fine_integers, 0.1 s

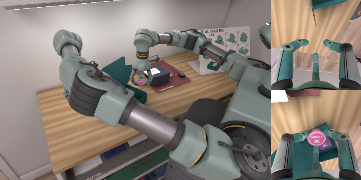R 528 -120 111, 0 -1 -100, -54 84 -1, 41, tips 0 -27 146, 26 15 146, -25 15 146. L 620 197 169, -3 0 -100, -94 -35 3, 48, tips 0 32 146, 28 -16 147, -27 -16 147. Base. Camera 117 521 650, 45 -65 -62, -81 -59 3
52818,-11984,11124,-8893,30124,-112,4121,0,-2667,14563,2609,1460,14601,-2522,1482,14602,62022,19689,16864,25618,-17865,-464,4786,0,3193,14639,2776,-1608,14652,-2735,-1619,14667,0,0,0

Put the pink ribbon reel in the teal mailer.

53478,-3585,10687,-5762,30887,21,2621,0,-1666,14171,1056,591,13914,-947,741,13999,62029,19720,16845,25621,-17869,-466,4827,0,3190,14644,2779,-1610,14721,-2741,-1629,14661,13,-26,1
